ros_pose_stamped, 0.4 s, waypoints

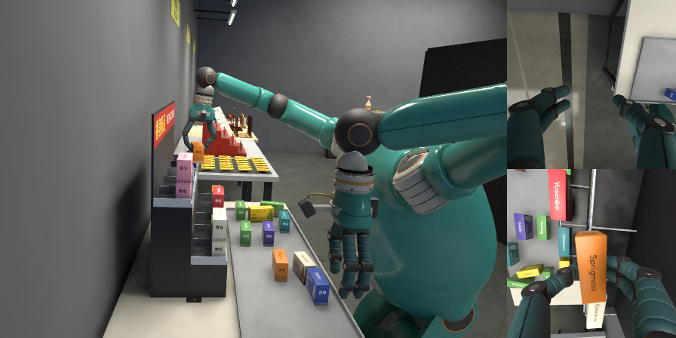R 567 -373 1057, 9 2 -100, 99 14 9, 32, tips 0 -24 146, 12 24 147, -12 24 147. L 303 437 992, 0 0 -100, 1 -100 0, 62, tips 0 40 145, 12 -39 146, -12 -39 146. Base. Camera 524 1018 1293, -11 -97 -21, -99 10 6
right_pose: {position: {x: 0.5669, y: -0.3729, z: 1.0575}, orientation: {x: 0.654, y: 0.755, z: 0.039, w: 0.027}}
right_gripper: {position: 0.0315}
right_thumb: {thumb_x: 0.0000, thumb_y: -0.0244, thumb_z: 0.1455}
right_index: {index_x: 0.0115, index_y: 0.0244, index_z: 0.1466}
right_middle: {middle_x: -0.0115, middle_y: 0.0242, middle_z: 0.1469}
left_pose: {position: {x: 0.3027, y: 0.4370, z: 0.9920}, orientation: {x: -1.000, y: -0.005, z: 0.002, w: 0.002}}
left_gripper: {position: 0.0621}
left_thumb: {thumb_x: 0.0000, thumb_y: 0.0403, thumb_z: 0.1454}
left_index: {index_x: 0.0115, index_y: -0.0389, index_z: 0.1462}
left_middle: {middle_x: -0.0115, middle_y: -0.0389, middle_z: 0.1462}
base: {forward: 0.0000, left: 0.0000, turn_left: 0.000}

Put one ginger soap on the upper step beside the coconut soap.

right_pose: {position: {x: 0.5906, y: -0.3773, z: 1.0555}, orientation: {x: 0.705, y: 0.708, z: 0.039, w: 0.036}}
right_gripper: {position: 0.0180}
right_thumb: {thumb_x: 0.0000, thumb_y: -0.0155, thumb_z: 0.1429}
right_index: {index_x: 0.0115, index_y: 0.0176, index_z: 0.1449}
right_middle: {middle_x: -0.0115, middle_y: 0.0172, middle_z: 0.1451}
left_pose: {position: {x: 0.3031, y: 0.4374, z: 0.9928}, orientation: {x: -1.000, y: 0.000, z: 0.000, w: 0.000}}
left_gripper: {position: 0.0624}
left_thumb: {thumb_x: 0.0000, thumb_y: 0.0397, thumb_z: 0.1460}
left_index: {index_x: 0.0115, index_y: -0.0378, index_z: 0.1469}
left_middle: {middle_x: -0.0115, middle_y: -0.0378, middle_z: 0.1469}
base: {forward: -0.0006, left: 0.0001, turn_left: 0.000}
